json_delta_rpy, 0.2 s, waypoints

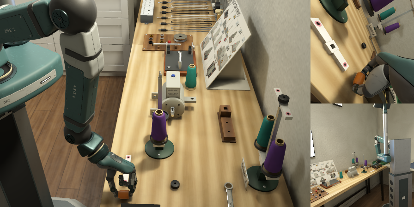R 456 81 24, 23 -26 -94, 81 58 4, 15, tips 15 25 124, 15 66 125, 7 44 63. Base. Camera 914 -401 848, -46 65 -60, 81 58 0

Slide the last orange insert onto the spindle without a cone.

{"arm": {"position": {"x": 15.9, "y": 35.2, "z": -0.3}, "rotation": {"roll": -7.6, "pitch": -6.8, "yaw": 13.4}, "grip": 0.00, "thumb": {"thumb_x": 1.0, "thumb_y": 10.1, "thumb_z": -2.1}, "index": {"index_x": 1.4, "index_y": -9.5, "index_z": -2.9}, "middle": {"middle_x": 0.0, "middle_y": 0.5, "middle_z": -0.3}}, "base": {"forward": -0.2, "left": 0.0, "turn_left": 0.0}}
